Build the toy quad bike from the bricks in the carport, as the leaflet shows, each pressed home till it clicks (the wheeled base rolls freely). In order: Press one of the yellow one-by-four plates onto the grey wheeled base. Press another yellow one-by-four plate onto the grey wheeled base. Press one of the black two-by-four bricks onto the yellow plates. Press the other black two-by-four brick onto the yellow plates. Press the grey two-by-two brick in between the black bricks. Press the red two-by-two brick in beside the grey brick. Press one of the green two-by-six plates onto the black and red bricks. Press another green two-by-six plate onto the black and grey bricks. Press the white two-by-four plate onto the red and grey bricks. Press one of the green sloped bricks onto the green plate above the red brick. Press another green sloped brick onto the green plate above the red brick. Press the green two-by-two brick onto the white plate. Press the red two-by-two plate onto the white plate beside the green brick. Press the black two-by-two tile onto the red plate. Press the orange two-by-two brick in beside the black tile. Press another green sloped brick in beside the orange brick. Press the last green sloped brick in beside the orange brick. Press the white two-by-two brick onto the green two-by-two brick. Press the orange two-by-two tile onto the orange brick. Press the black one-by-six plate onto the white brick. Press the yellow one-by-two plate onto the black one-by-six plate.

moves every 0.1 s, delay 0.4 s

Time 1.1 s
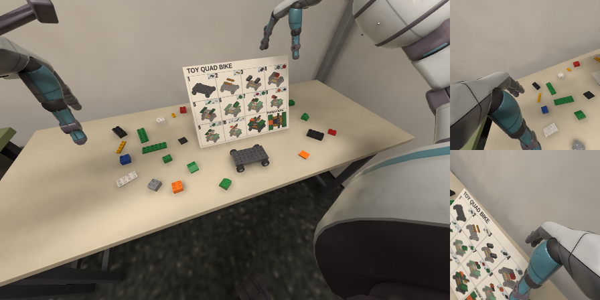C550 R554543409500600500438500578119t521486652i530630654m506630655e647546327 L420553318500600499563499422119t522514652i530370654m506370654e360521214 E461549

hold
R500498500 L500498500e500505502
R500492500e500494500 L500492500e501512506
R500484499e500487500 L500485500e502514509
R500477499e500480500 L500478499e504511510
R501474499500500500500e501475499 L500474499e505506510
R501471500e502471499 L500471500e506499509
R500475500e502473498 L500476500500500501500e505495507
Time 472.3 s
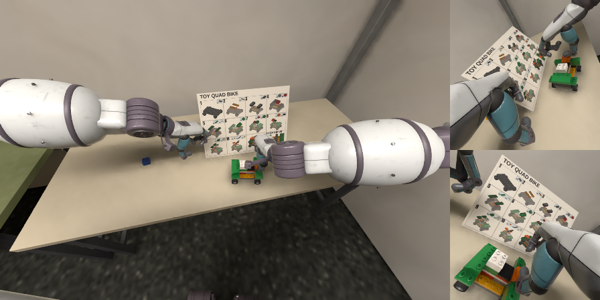C552 R539628343500599517501483599026t524526633i525590635m509554593e647543283 L474620346500600501433501425026t524474634i525410635m509446593e352533290 E506551

R502495487494500500500
R501495487494500500500
R502494488494500500500
R502495487494500500500
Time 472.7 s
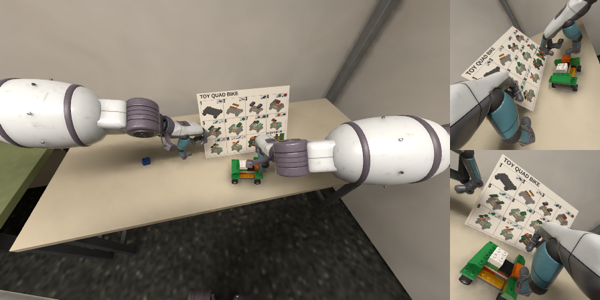C552 R540626340500599512501488599026t524526633i525590635m509554593e648541282 L474620346500600501433501425026t524474634i525410635m509446593e352533290 E506551

R502496488494501500500
R501498492
hold
hold
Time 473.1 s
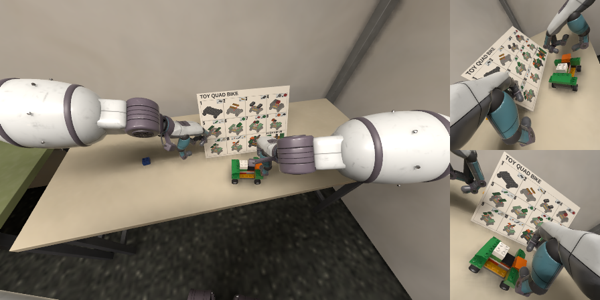C552 R541624334500600504501496600026t524526633i525590635m509554593e649539281 L474620346500600501433501425026t524474634i525410635m509446593e352533290 E506551

hold
hold
R501508507500494499500e502497499
R501516514500489499500
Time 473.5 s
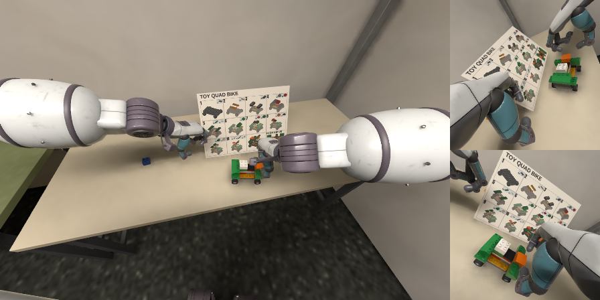C552 R541623331500600500501500600026t524526633i525590635m509554593e650537280 L474620346500600501433501425026t524474634i525410635m509446593e352533290 E506551

R501518513500490500500
R500515507500495501500
R500512502500498501500
R500510500
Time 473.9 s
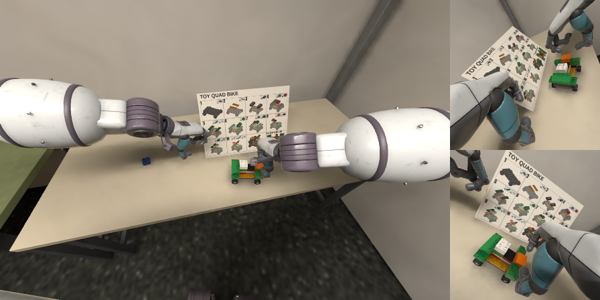C552 R541625333501600500496500600026t524526633i525590635m509554593e650537280 L474620346500600501433501425026t524474634i525410635m509446593e352533290 E506551

R500507499
hold
hold
Rt500503500i500497500
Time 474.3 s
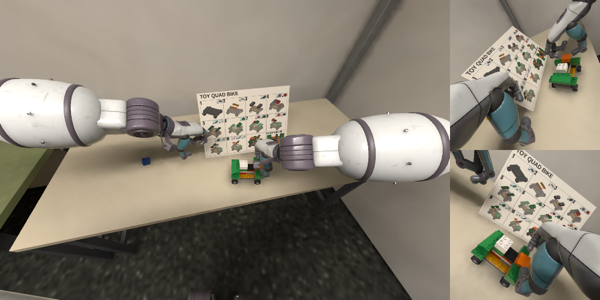C552 R541631336500600500489500599026t524526633i525590635m509554593e650539280 L474620346500600501433501425026t524474634i525410635m509446593e352533290 E506551

Rt500505500i500496500
hold
Rt500503500i500496501
Rt500502500i500496501
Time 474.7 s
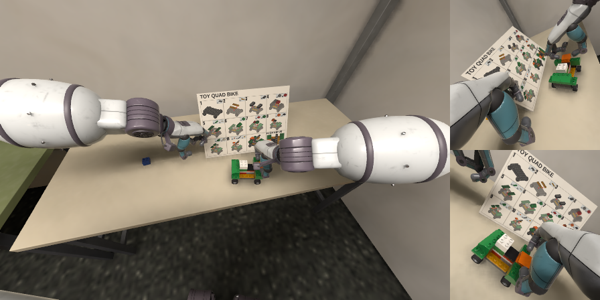C552 R541632336500600500489500599026t524526633i525590635m509554593e650540279 L474620346500600501433501425026t524474634i525410635m509446593e352533290 E506551

Rt500502500i500496501
Rt500502500i501496500
R500501500t500503500i501495500
Rt500503500
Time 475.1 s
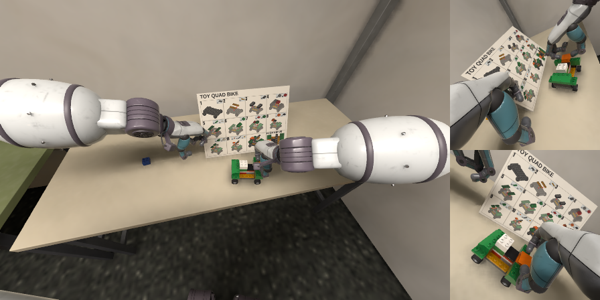C552 R541632336500600500489500599019t524531633i525585635m509554593e650541279 L474620346500600501433501425026t524474634i525410635m509446593e352533290 E506551

Rt500500499i500499500
Rt500502499i500498499m500500498
Rt500503499i500497499m500500497
Rm500500496
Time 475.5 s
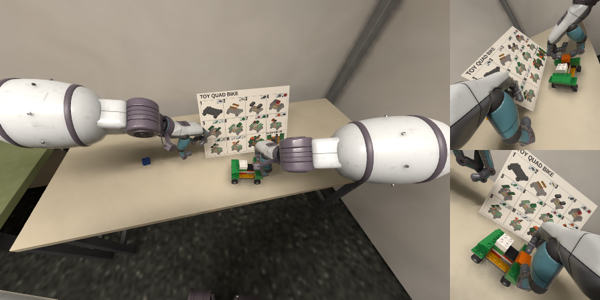C552 R541632336500600500489500599014t524533633i526580635m509554593e650541279 L474620346500600501433501425026t524474634i525410635m509446593e352533290 E506551

hold
hold
Rm500500499
hold
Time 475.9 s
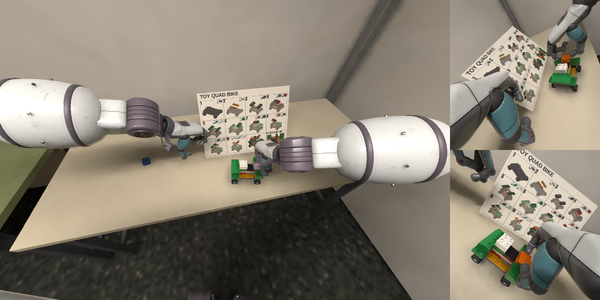C552 R541632336500600500489500599013t524534633i526580635m509555590e650540279 L474620346500600501433501425026t524474634i525410635m509446593e352533290 E506551

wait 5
R500500500t500503499i501495499m500500499
R500499500
R500498500t500505499i501494498m500500498
R500497500t500506498i501493497
R500496500
R500496500t501508497i501492497m500500498
hold
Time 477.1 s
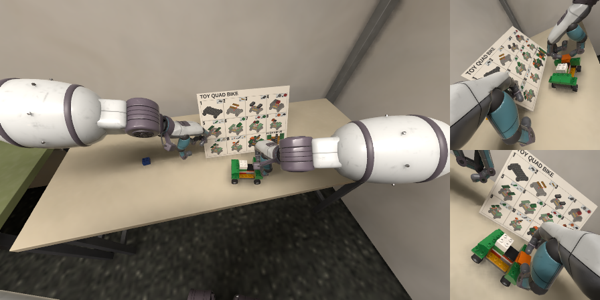C552 R541632336500600500489500599013t524534633i526580636m509555587e650540279 L474620346500600501433501425026t524474634i525410635m509446593e352533290 E506551

Rt501509496i502491496m500500498
hold
hold
R500500501496503501500t501511496i501489495m500500499e497494504
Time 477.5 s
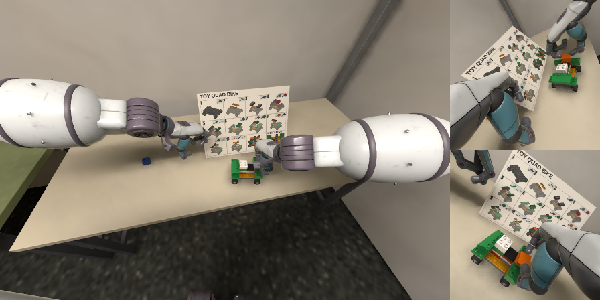C552 R541630336500600500489500599013t524534634i526580635m509555585e650540279 L474620346500600501433501425026t524474634i525410635m509446593e352533290 E506551

R500500503492506502500
R499500504489507503500t501512496i502488495m500501498
R500500503489507503500
R500499503489507502500t501513494i502487494m500500498
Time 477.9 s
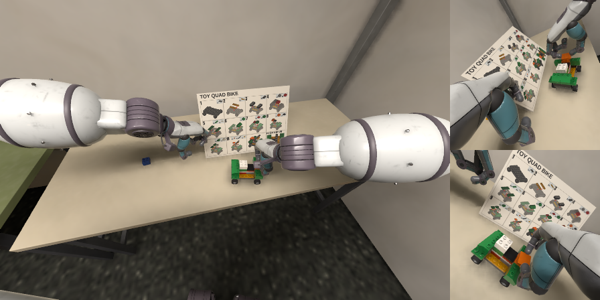C552 R541630336500600500489500599013t524534633i527580636m509555584e650540279 L474620346500600501433501425026t524474634i525410635m509446593e352533290 E506551

R501499503490507501500
R500500502494504501500t501515494i502487494m500500498
hold
hold
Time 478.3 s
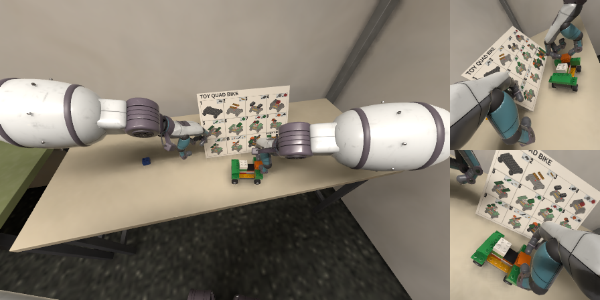C552 R541630336495599485499515599013t524534634i526579636m509556582e649537281 L474620346500600501433501425026t524474634i525410635m509446593e352533290 E506551

R500500499500500500500
hold
hold
R499500499501500500500
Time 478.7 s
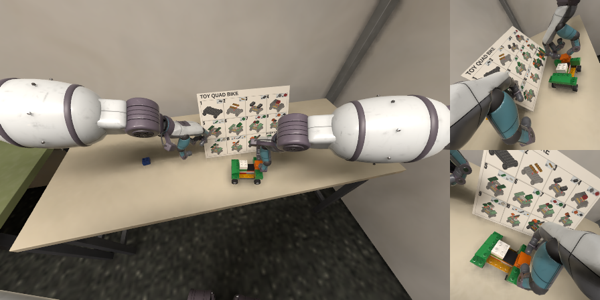C552 R541630337493597478503522598013t524534634i526580636m509555580e647536283 L474620346500600501433501425026t524474634i525410635m509446593e352533290 E506551

R499501498503501499500
R499503498
R500504499
R501503499
